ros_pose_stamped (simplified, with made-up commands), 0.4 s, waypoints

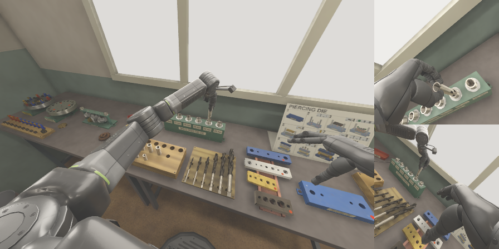R 386 -209 314, 24 29 -93, 81 46 36, 96, tips 15 -12 123, 21 106 124, 4 106 125, -13 107 122, -28 104 102. L 687 123 225, 1 0 -100, -100 -6 -1, 13, tips 15 -32 123, 25 -58 125, 5 -60 125, -10 -43 56, -22 -42 51. Base. Head 21 41. Camera 72 29 626, 70 28 -66, 36 -93 0
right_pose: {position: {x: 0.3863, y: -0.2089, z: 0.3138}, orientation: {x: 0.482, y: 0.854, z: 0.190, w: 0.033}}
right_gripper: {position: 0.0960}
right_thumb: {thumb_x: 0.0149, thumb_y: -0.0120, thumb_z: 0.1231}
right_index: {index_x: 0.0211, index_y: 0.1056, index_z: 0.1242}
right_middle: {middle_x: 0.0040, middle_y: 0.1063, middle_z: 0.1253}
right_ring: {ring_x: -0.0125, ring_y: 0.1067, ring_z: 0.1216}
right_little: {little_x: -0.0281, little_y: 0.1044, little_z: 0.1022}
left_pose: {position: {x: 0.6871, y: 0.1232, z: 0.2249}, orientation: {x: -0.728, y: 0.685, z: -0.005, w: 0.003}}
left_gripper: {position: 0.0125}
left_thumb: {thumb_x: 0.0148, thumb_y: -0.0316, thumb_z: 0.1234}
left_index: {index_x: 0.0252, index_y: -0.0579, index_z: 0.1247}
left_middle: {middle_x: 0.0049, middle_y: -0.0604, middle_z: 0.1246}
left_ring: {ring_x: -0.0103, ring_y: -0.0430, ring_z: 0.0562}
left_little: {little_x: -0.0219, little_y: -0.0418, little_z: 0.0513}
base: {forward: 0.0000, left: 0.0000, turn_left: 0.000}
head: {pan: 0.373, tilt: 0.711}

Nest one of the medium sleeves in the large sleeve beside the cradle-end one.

right_pose: {position: {x: 0.3866, y: -0.2088, z: 0.3136}, orientation: {x: 0.482, y: 0.855, z: 0.190, w: 0.034}}
left_pose: {position: {x: 0.6874, y: 0.1235, z: 0.2178}, orientation: {x: -0.729, y: 0.685, z: -0.004, w: 0.002}}
left_gripper: {position: 0.0003}
left_thumb: {thumb_x: 0.0178, thumb_y: -0.0568, thumb_z: 0.1137}
left_index: {index_x: 0.0218, index_y: -0.0453, index_z: 0.1195}
left_middle: {middle_x: 0.0051, middle_y: -0.0491, middle_z: 0.1195}
left_ring: {ring_x: -0.0106, ring_y: -0.0425, ring_z: 0.0557}
left_little: {little_x: -0.0216, little_y: -0.0418, little_z: 0.0513}
base: {forward: 0.0000, left: 0.0001, turn_left: 0.000}
head: {pan: 0.375, tilt: 0.711}
